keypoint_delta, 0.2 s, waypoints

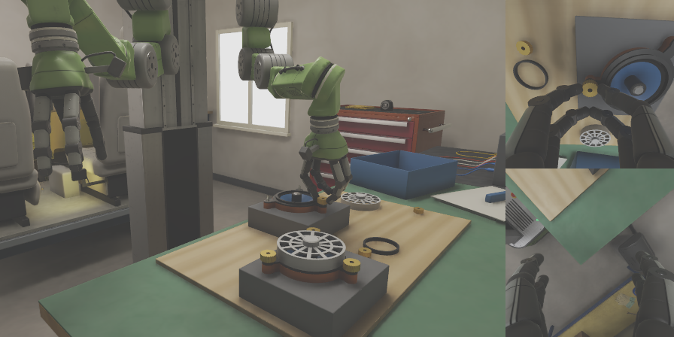R -256 115 536, 13 99 -9, 17 -11 -98, 126, tips 18 -74 147, 18 74 147, -18 74 147, -18 -74 147. L 170 251 809, 11 99 13, -75 0 66, 18, tips 18 17 147, 18 -17 146, -18 -6 143, -18 6 143. Base. Camera 351, 0 23 97, 100 -1 0

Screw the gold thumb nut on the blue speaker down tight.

R500500499500499501501499501 L499501503544500464482500467t500489495i500516494m500505497r500495497 B500500500
